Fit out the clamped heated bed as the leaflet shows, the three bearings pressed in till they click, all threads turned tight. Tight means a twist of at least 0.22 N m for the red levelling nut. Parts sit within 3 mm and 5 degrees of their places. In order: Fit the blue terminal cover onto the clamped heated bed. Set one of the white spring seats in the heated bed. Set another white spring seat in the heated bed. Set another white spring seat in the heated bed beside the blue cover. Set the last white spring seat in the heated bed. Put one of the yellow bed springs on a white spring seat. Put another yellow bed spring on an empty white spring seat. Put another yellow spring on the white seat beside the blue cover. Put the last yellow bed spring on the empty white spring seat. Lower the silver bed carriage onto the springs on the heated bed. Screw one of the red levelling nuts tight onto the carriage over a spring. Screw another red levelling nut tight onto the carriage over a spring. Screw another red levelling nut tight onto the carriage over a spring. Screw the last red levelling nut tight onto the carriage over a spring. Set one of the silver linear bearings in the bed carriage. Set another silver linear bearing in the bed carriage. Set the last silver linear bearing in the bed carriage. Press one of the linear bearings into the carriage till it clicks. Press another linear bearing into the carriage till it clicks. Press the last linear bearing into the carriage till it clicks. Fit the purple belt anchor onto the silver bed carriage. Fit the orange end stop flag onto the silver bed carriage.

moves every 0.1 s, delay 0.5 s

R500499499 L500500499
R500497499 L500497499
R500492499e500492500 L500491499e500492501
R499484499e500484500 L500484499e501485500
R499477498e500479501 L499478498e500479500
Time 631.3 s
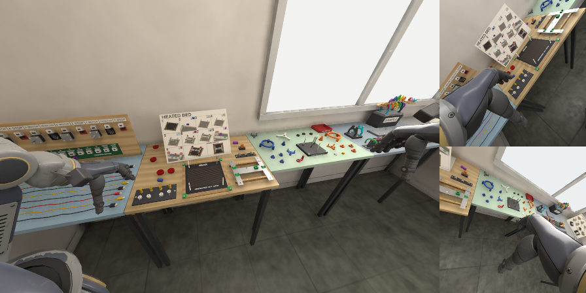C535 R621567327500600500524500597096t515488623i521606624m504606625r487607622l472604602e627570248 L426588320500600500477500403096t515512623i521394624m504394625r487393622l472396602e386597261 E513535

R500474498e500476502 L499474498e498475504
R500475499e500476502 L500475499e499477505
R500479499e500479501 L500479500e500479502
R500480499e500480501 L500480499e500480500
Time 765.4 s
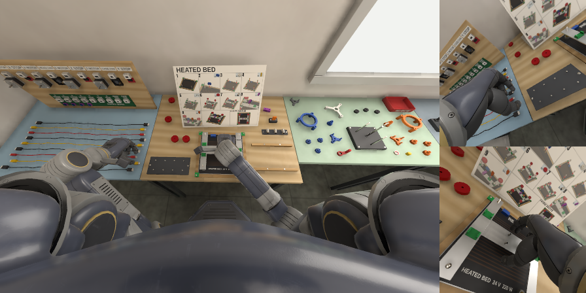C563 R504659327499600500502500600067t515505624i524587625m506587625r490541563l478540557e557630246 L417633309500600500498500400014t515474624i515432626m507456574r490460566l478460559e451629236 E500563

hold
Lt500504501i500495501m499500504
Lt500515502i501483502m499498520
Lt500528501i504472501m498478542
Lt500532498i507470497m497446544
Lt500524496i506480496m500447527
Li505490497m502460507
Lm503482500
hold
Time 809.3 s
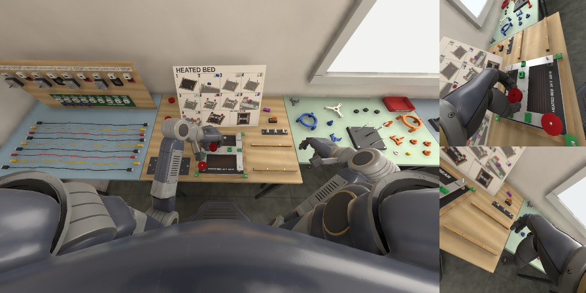C563 R587633306500600500501500600067t515505624i524587625m506588625r490540566l479540559e547629239 L497646323500600501412500453032t515477624i524431625m506430625r490458556l478458551e454630249 E500563

L519506487
L508508494
L502509497
L499506499
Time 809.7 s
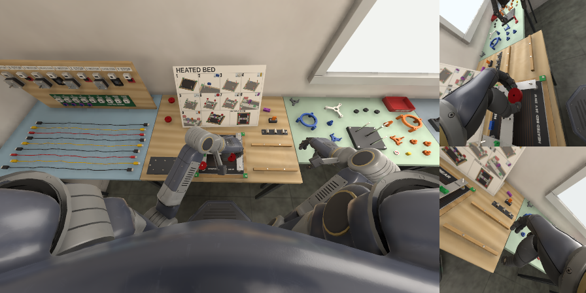C563 R587633306500600500501500600067t515505624i524587625m506588625r490540566l479540559e547629239 L517646311500600500407500462032t515477624i524431625m506430625r490458556l478458551e452630248 E500563

hold
hold
L499500499
hold
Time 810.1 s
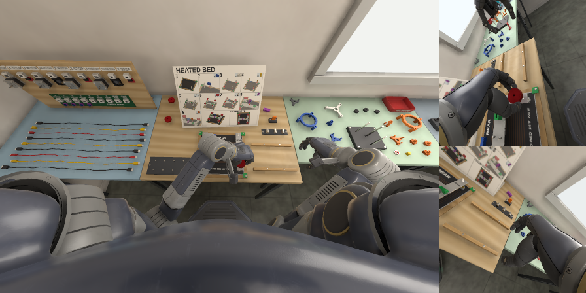C563 R587633306500600500501500600067t515505624i524587625m506588625r490540566l479540559e547629239 L525649306500600500406500466032t515477624i524431625m506430625r490458556l478458551e452630248 E500563

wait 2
L499500498
L499502498
L499503498
L499503498
L499504499
L500506499
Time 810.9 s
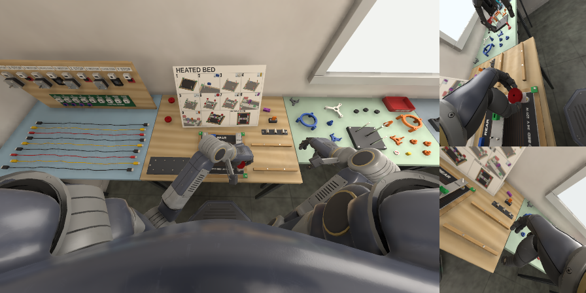C563 R587633306500600500501500600067t515505624i524587625m506588625r490540566l479540559e547629239 L524650306500600500406500466032t515477624i524431625m506430625r490458556l478458551e451630247 E500563

L500507499
L499507499
L499504499
hold
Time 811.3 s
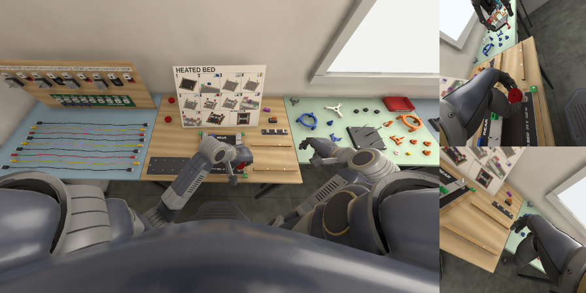C563 R587633306500600500501500600067t515505624i524587625m506588625r490540566l479540559e547629239 L524651305500600500406500466032t515477624i524431625m506430625r490458556l478458551e450630247 E500563

hold
hold
hold
L501499500t501493499i500504499m500503499
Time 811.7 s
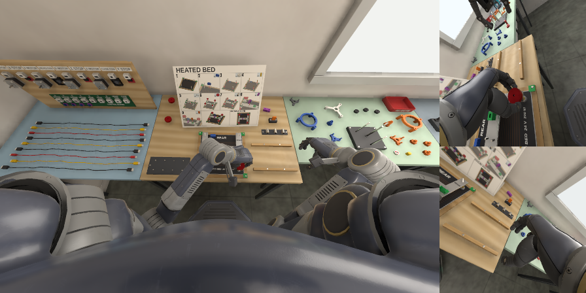C563 R587633306500600500501500600067t515505624i524587625m506588625r490540566l479540559e547629239 L524654305500600500406500466032t515477624i524431625m506430625r490458556l478458551e449630246 E500563

L503499501t500499500i500501500m500501500
L504499501t500501500i500498500m500498500
L505499503t500501500i500496500m500496500
L505499511t500501499i500495500m500495500
L506500519
L513499518i500498500
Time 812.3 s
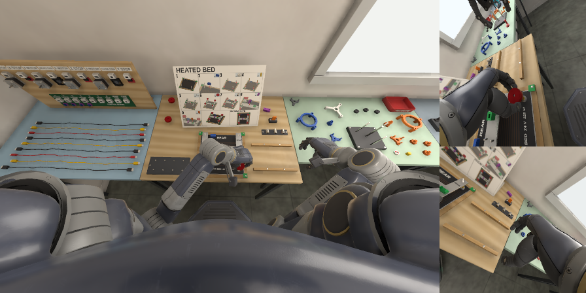C563 R587633306500600500501500600067t515505624i524587625m506588625r490540566l479540559e547629239 L525655305500600500406500466033t515478624i524431625m506430625r490458556l478458551e450630246 E500563

L520499510t499493499
L522499498t502492500e514498504
L520499486t504491500
L511499478t508493500
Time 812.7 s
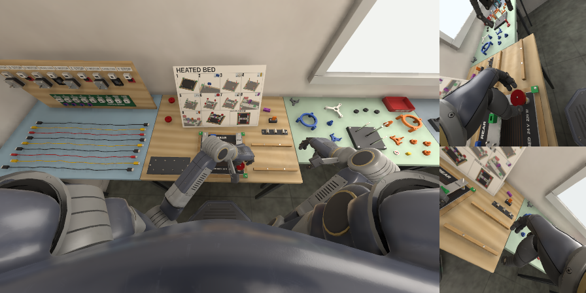C563 R587633306500600500501500600067t515505624i524587625m506588625r490540566l479540559e547629239 L526655309500600500406500466045t515487624i524427625m506426625r490458556l478458551e452630248 E500563

L499500474t510498501
L487501479t509505502
L478502487t505509502
L476502500t501512502
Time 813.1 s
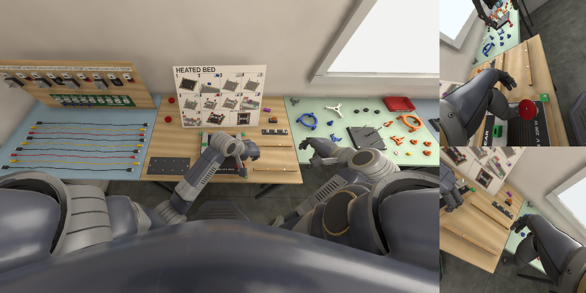C563 R587633306500600500501500600067t515505624i524587625m506588625r490540566l479540559e547629238 L534655312500600500406500466042t507482623i524426625m506425625r490458556l478458551e459629251 E500563

L478502512t497512501
L488501520t493510501
L499500524
L511500519t491499500
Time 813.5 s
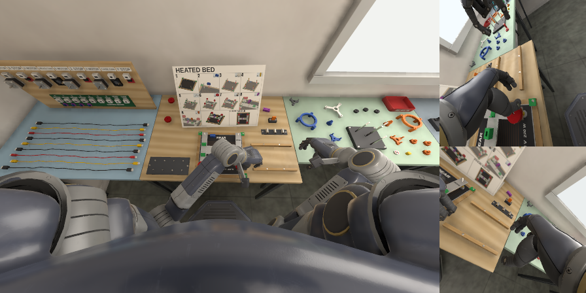C563 R586633306500600500501500600067t515505624i524587625m506588625r490540566l479540559e547629239 L533654304501600500406501466031t520472623i524426625m506425625r490458556l478458551e455630249 E500563

L519500510t493494499
L522499498t496491499
L520498487t500489499
L512498478t506490500
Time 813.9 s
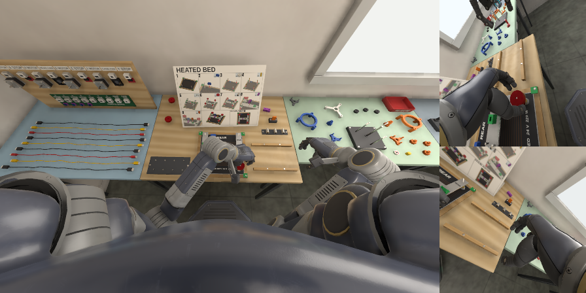C563 R587632306500600500501500600067t515505624i524587625m506588625r490540566l479540559e548629239 L527655309500600500406500466049t521489625i524426625m506425625r490458556l478458551e453630248 E500563

L501499474t512493501
L488502477t513502502
L478503486t510508502
L475503499t505513502
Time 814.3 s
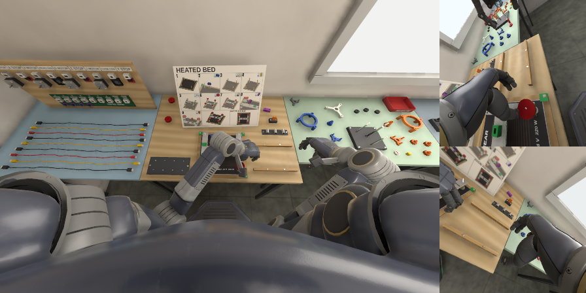C563 R587633306500600500501500600067t515505624i524587625m506588625r490540566l479540559e547629239 L534655312500600500406500466047t505488623i524426625m506425625r490458556l478458551e459629251 E500563

L477502512t499515502
L487501521t495513501
L499501524t493508501
L511500519t492501500
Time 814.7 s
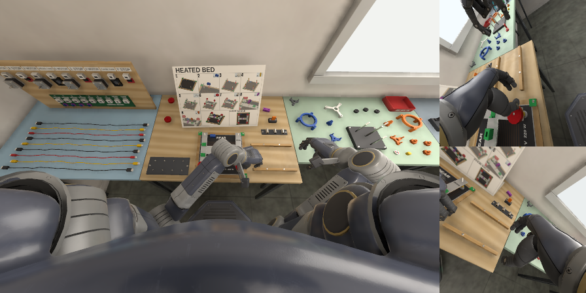C563 R586633306500600500501500600067t515505624i524587625m506588625r490540566l479540559e546629239 L533654304501600500406501466029t517469622i524426625m506425625r490458556l478458551e454630249 E500563

L519499511t492495500
L522498499t494489500
L520499487t499487500
L512499478t505486500
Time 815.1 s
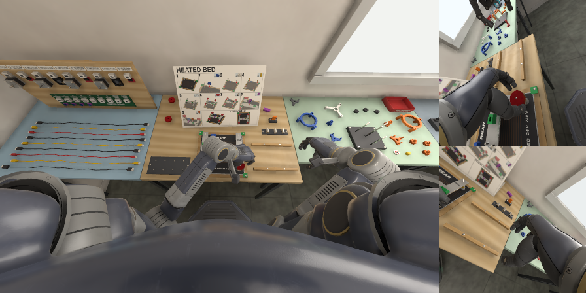C563 R587632306500600500501500600067t515505624i524587625m506588625r490540566l479540559e548629239 L527655309500600500406500466049t522489624i524426625m506425625r490458556l478458551e453630248 E500563

L501499473t512490500
L488501476t514500501
L479502485t512508502
L475503500t506513503
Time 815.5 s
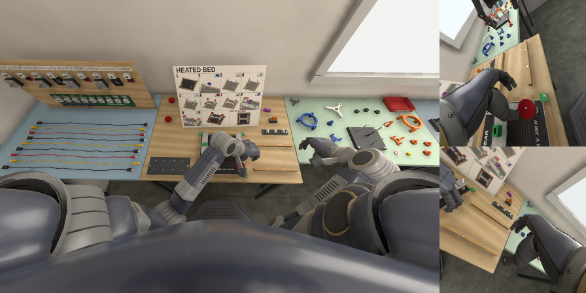C563 R587633306500600500501500600067t515505624i524587625m506588625r490540566l479540559e547629239 L534655312500600500406500466050t505490623i524426625m506425625r490458556l478458551e459629251 E500563

L477502511t500515502
L485502511t495513502
Lt493508501
Lt492503500
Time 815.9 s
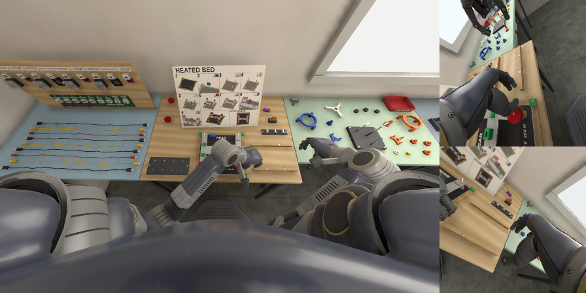C563 R586633306500600500501500600067t515505624i524587625m506588625r490540566l479540559e546629239 L533654303501600500406501466028t517468621i524426625m506425625r490458556l478458551e454630249 E500563

Lt494499500
L500499500t496496499
L501499508t499495500
L504499517
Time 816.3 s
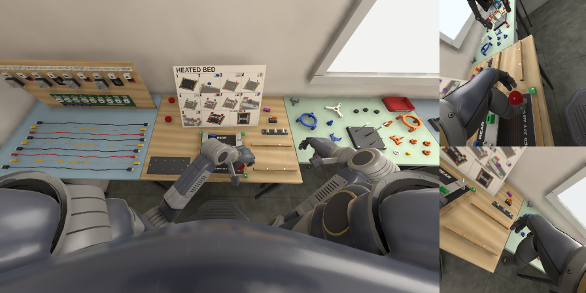C563 R587632306500600500501500600067t515505624i524587625m506588625r490540566l479540559e547629239 L526655306500600500406500466045t521486624i524426625m506425625r490458556l478458551e451630247 E500563

L512499517t500494499e522498509
L519499511t500491499
L523499498t501490499
L520499486t504491499
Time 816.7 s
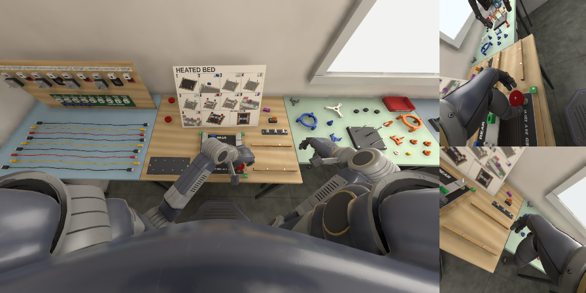C563 R587633306500600500501500600067t515505624i524587625m506588625r490540566l479540559e547629239 L526655307500600500406500466046t515486624i524426625m506425625r490458556l478458551e451630247 E500563

L511499477t506493500
L499500474t508499501
L487502479t507505502
L478502488t505509502
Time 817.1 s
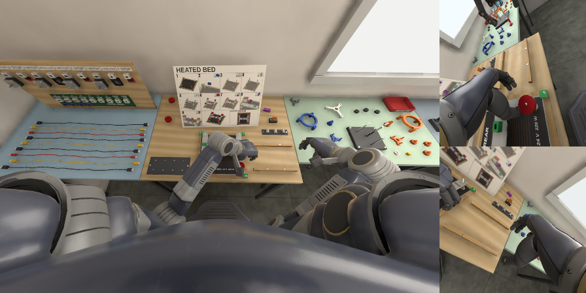C563 R587633306500600500501500600067t515505624i524587625m506588625r490540566l479540559e547629239 L532655313500600500406500466045t511485624i524426625m506425625r490458556l478458551e459629250 E500563

L476502500t501512502
L478502512t496513501
L488501520t492511501
L498501524t491505500
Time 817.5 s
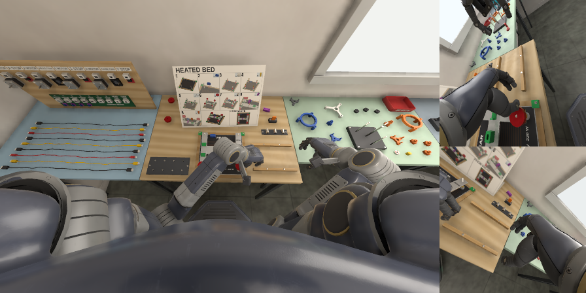C563 R586633306500600500501500600067t515505624i524587625m506588625r490540566l479540559e547629239 L535655305500600500406501466031t515471622i524426625m506425625r490458556l478458551e457629249 E500563

L511500519t490499500
L520499510t493494499
L522498498t496491499
L519499487t501489500
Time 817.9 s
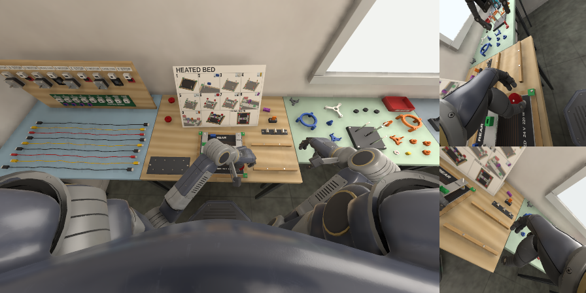C563 R587632306500600500501500600067t515505624i524587625m506588625r490540566l479540559e547629240 L527655307500600500406500466045t523485624i524426625m506425625r490458556l478458551e452630247 E500563

L511499478t506490500
L501499473t511494501
L488501477t512502501
L478502486t510509502
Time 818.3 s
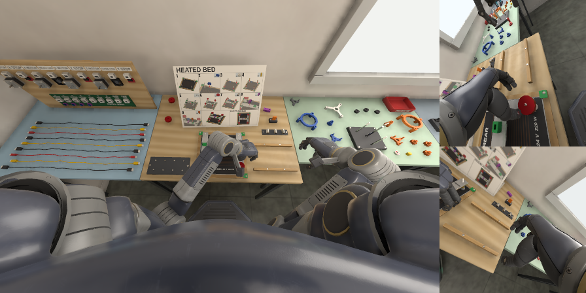C563 R587632306500600500501500600067t515505624i524587625m506588625r490540566l479540559e547629239 L532655313500600500406500466050t509490624i524426625m506425625r490458556l478458551e459629250 E500563

L475503500t505514502
L476502510t499516503
L484502511t493517502
Lt488515502
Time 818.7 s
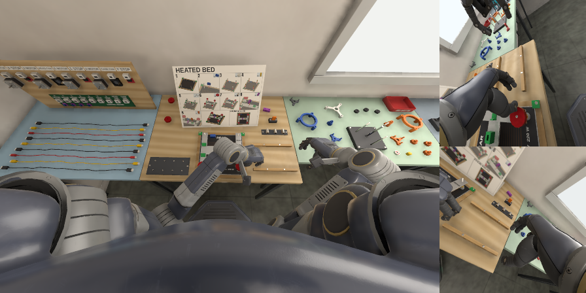C563 R586633306500600500501500600067t515505624i524587625m506588625r490540566l479540559e547629239 L535655305501600501406501466030t511471622i524425625m506425625r490458556l478458551e457629249 E500563

Lt490507500
Lt493502500
L499499500t497496500m500499500r500501502l500501501
L501499508t500493500i500499500r500501504l500502504
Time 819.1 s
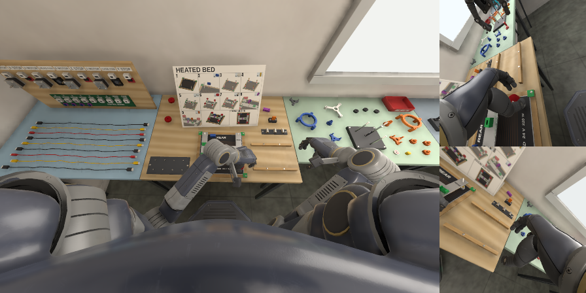C563 R586632306500600500501500600067t515505624i524587625m506588625r490540566l479540559e547629240 L527655305501600500406501466038t528478623i524426625m506425625r490458556l478458551e451630248 E500563

L504500517l501503504
L512500517t502495500r501502504l501501505
L520499510t501492499
L523499496t503492499r500500502
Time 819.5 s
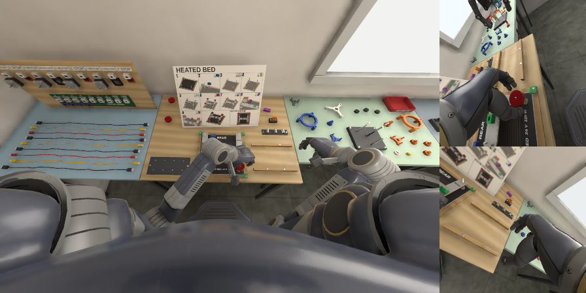C563 R587633306500600500501500600067t515505624i524587625m506588625r490540566l479540559e547629239 L526655306500600500406500466049t513490624i524426625m506425625r490458556l478458551e451630247 E500563

L521498484t505490499r500500502l500500501
L513497475t510484500
L501499471t515489501r500500502
L489500474t519495502
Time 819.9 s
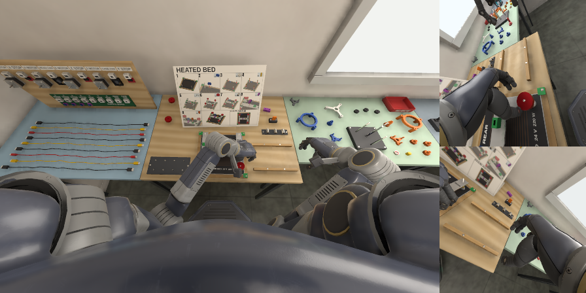C563 R587632306500600500501500600067t515505624i524587625m506588625r490540566l479540559e548629239 L530656313500600500406500466048t512488624i524425625m506424625r490460561l478461556e457629250 E500563

L481500480t525503503
L479500490t527512505
L480501497t527523507
L481500495t527532508
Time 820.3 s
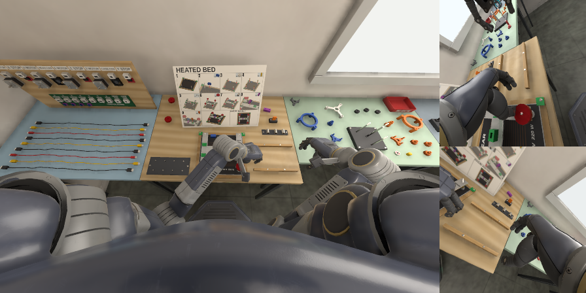C563 R587633305500600500501500600067t515505624i524587625m506588625r490540566l479540559e547629238 L535655308500600501406501466038t498477621i524425625m506424625r490460563l478461557e458629249 E500563

L482500489t523539507
L487502485t524544506
L493508485498497502500t523544503
L498510491498481502500t516537500
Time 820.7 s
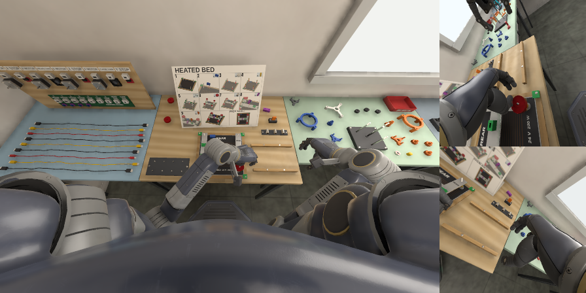C563 R586633305500600500501500600067t515505624i524587625m506588625r490540566l479540559e546629237 L528655306502600502406502466015t506454617i524425625m506424625r490460564l478461557e451630246 E500563

L501505498499463501500t499511500l501500501
L501500499500455500500t485487502r500500501
L500499499501454499500t484482502l500500501
L500499499501453499500t490486500l500500501
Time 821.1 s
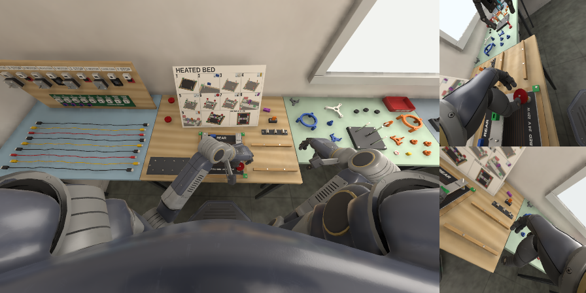C563 R586632306500600500501500600067t515505624i524587625m506588625r490540566l479540559e547629239 L524653307502600502406503465034t521473622i524425625m506424625r490460564l478461557e450630247 E500563

L500499499500451499500
L500499500500449500500t498497500r500500501e537498506
L500499500500449500500
L500499498500450500500
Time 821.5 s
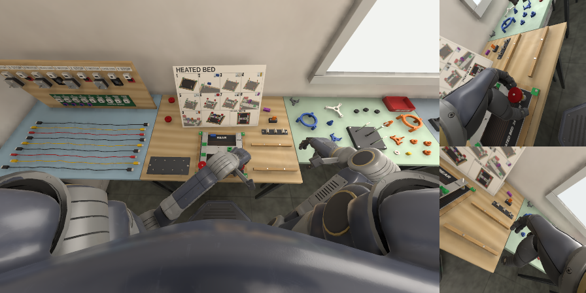C563 R586633306500600500501500600067t515505624i524587625m506588625r490540566l479540559e547629239 L524656305499600500438499422053t522493625i524425625m506424625r490460565l479461558e446630245 E500563

L499499500500449500500
L499499500500463500500t500491500i500508500m500509500
L498499500500485500500t500488500i500511500m500511500
L497500500t500489500i500511500m500511500
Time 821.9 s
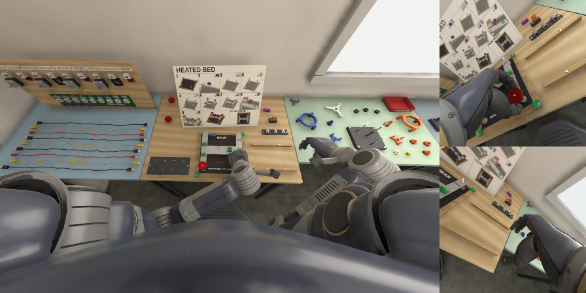C563 R587632306500600500501500600067t515505624i524587625m506588625r490540566l479540559e547629239 L524655306500600500507500400043t515483624i524425625m506424625r490460566l479461559e455630248 E500563

L497500500499501500500t501487497i499502499m500502498r500500499
Lt503469489i498508497m499509495r500500497l500500498
L498501499500502500500t505455479i497516494m499516491
Lr500500497l501500497
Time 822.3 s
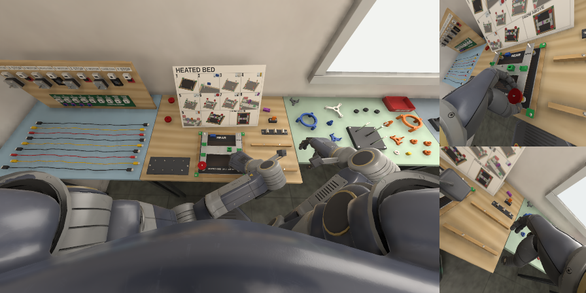C563 R586633306500600500501500600067t515505624i524587625m506588625r490540566l479540559e547629239 L524655306500600501562501421039t515481625i524426625m506426625r490460566l479461559e473626250 E500563

L497499500500501500500t504455479i497521493m500521491r500500497
L497499501500513500500r500500497l501499498
L497500501500532500500r500500497l500500498
L498500501500543500500r500500497l500500498
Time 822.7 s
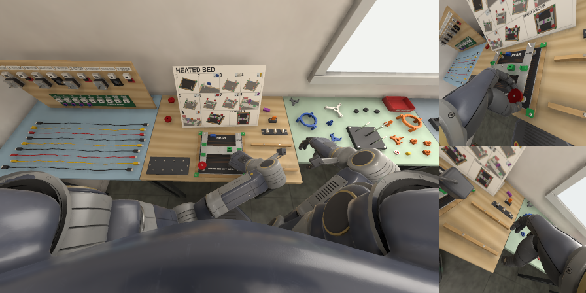C563 R586633306500600500501500600067t515505624i524587625m506588625r490540566l479540559e547629239 L524655306500600500563500422030t516477625i524432625m506431624r490460564l479461558e474625250 E500563

L499499501501546500500
L499499501501547500500t500456479i498520493m498519492r500499498l500499498
L500500500501547500500t498456480m499518493l500499498
L500500500501547500500
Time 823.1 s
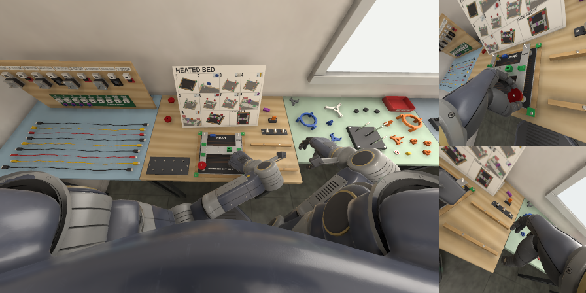C563 R586633306500600500501500600067t515505624i524587625m506588625r490540566l479540559e547629239 L524655306500600500550500414029t517476625i523433625m507432624r491460561l479460555e471626250 E500563

L500499500501547500500t496457481r499499499l500499499
L500499500501536499500t495458481i498519494m499517493l500499499
L500499500501517499500
Lt493459482r500499499
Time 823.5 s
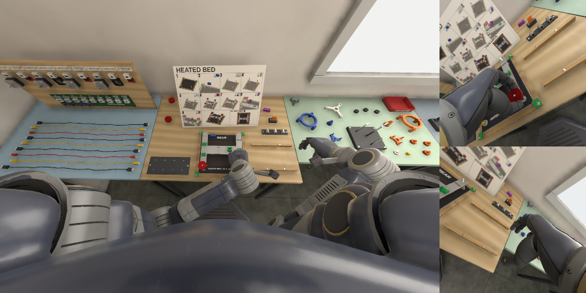C563 R587632306500600500501500600067t515505624i524587625m506588625r490540566l479540559e547629239 L524655306500600499484499401028t521476624i523432625m505433624r491460558l479460553e455630248 E500563

Lt492460482i497519494
Lt491460483i497518494m501516494r500498499
L500499500500512500500
L500499500500528500500t490460483
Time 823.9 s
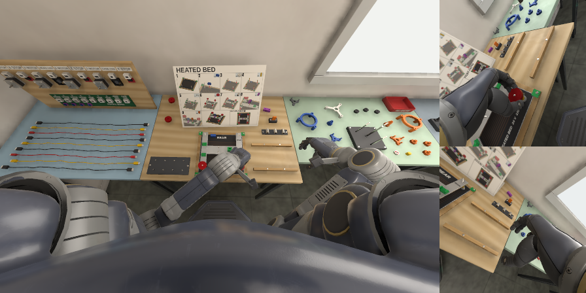C563 R587632306500600500501500600067t515505624i524587625m506588625r490540566l479540559e547629239 L524655306500600500434500424028t522476624i524432625m505433624r490459557l478458551e446630245 E500563

L500499500501528499500
L500499500501515499500
Lt488461483
hold
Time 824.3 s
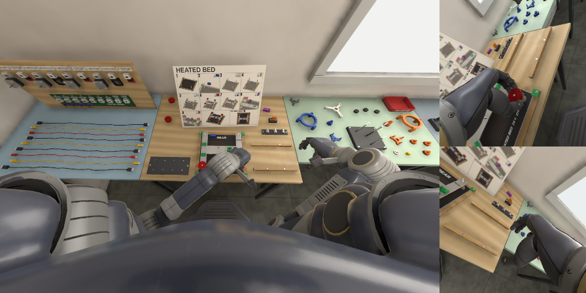C563 R587632306500600500501500600067t515505624i524587625m506588625r490540566l479540559e547629239 L524655306500600500432500426028t521476624i524432625m504433625r490457556l478458551e446630245 E500563

hold
L500499500501512500500
L500500500501528500500
L501499500500528500500
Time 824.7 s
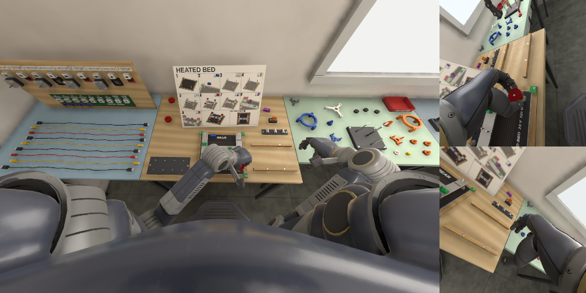C563 R587632306500600500501500600067t515505624i524587625m506588625r490540566l479540559e547629239 L524655306500600500415500448028t521476624i523432625m504433625r490457556l478458551e447630245 E500563

L501499500500515499500
Lt488460482m502517493
L501499500501503500500
hold
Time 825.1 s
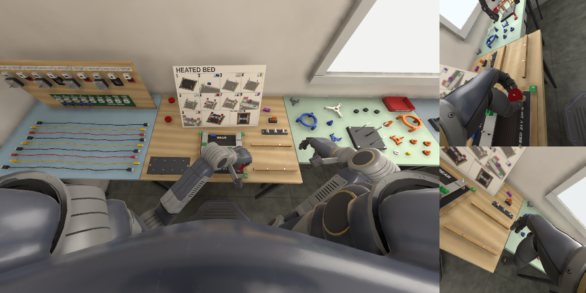C563 R587632306500600500501500600067t515505624i524587625m506588625r490540566l479540559e547629239 L524655306500600500409500458028t521476624i523432625m504433625r490457556l478458551e448630246 E500563

hold
L500499500500510500500m500516493
L500500499500522500500e518499507
L501499499501522499500
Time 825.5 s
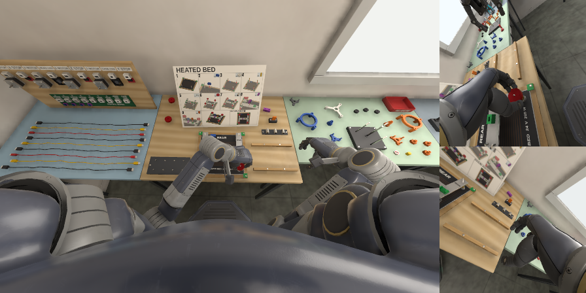C563 R587632306500600500501500600067t515505624i524587625m506588625r490540566l479540559e547629239 L525655306500600500403500475028t521476624i523432625m505433625r490457556l478458551e451630247 E500563

Lt490461483i499517494
L500499500500505500500t495481495i500508498m501508497
L499499500t499500500i499500500m501500500
Lt499502500i499498500m500498500
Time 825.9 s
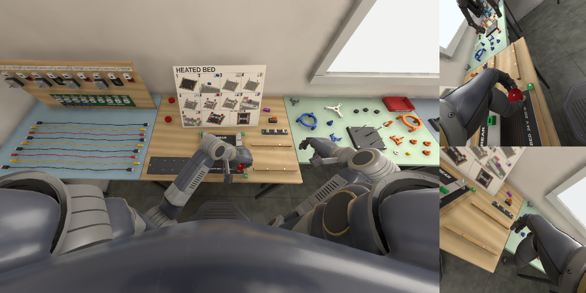C563 R587632306500600500501500600067t515505624i524587625m506588625r490540566l479540559e547629239 L524655306500600500401500483029t521476624i524432625m505433625r490457556l478458551e452630248 E500563

L498500499t497503500i499498500m500497500
L498500499t497503500i500497500m500497500
Lt496508500i500493500m500492500r500502502l500501502
Lt495505500i500492500m501492500r500501504l500501503
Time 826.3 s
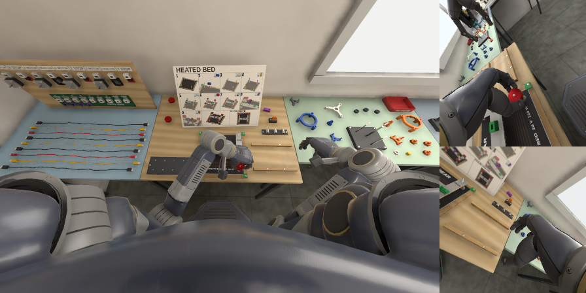C563 R587632306500600500501500600067t515505624i524587625m506588625r490540566l479540559e547629239 L524655305500600500400500497029t523476624i524431625m505433625r490457556l478458551e456629250 E500563

L500499499t495502500i500496500m501496500r500503504l501503504
L500494499t496499500i500501500m501500500r500501505l501501505
L499487499t498501500i500501500m500499500r500500504
L494483503500497500500t499504500i500497500m500497500r500500504l500500503
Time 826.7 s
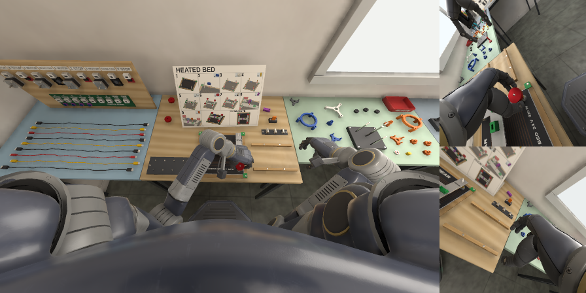C563 R587632306500600500501500600067t515505624i524587625m506588625r490540566l479540559e547629239 L524655306500600500400500499037t522480624i523427625m505428625r490457556l478458551e456629250 E500563

L485481508500492500500r500500502
L472485515500488500500t499502500r500500502l500500502
L461494521500485500500m500499500r500500502
L455500525500484500500
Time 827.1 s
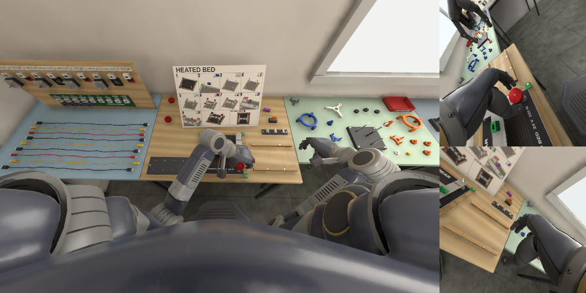C563 R587632306500600500501500600067t515505624i524587625m506588625r490540566l479540559e547629239 L524654305500600500400500499046t516484624i523423625m506423625r490460562l479461556e457629250 E500563

L453501527501485500500
L453502527500485500500
L454502527500485500500
L454502527500485501500
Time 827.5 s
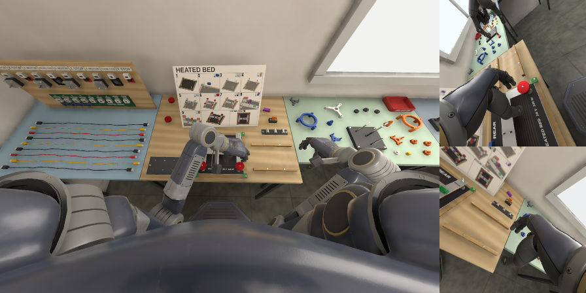C563 R586632306500600500501500600067t515505624i524587625m506588625r490540566l479540559e547629239 L515647311500600500401500485052t515487624i523419625m506420625r490459565l478461559e457629250 E500563

L454502527500485501500
L454502527501485500500
L454502526501485500500e511497516
L454502526500485501500
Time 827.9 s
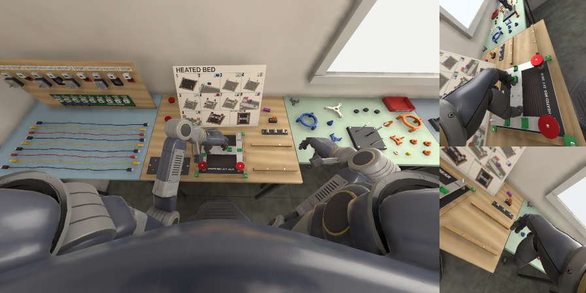C563 R587632306500600500501500600067t515505624i524587625m506588625r490540566l479540559e547629239 L495648323501600500408500462053t515487624i523419625m506419625r490460566l478461560e455630249 E500563

L454501527500485501500
L454501528500485500500
L454502528501485500500
L456503529501484501500
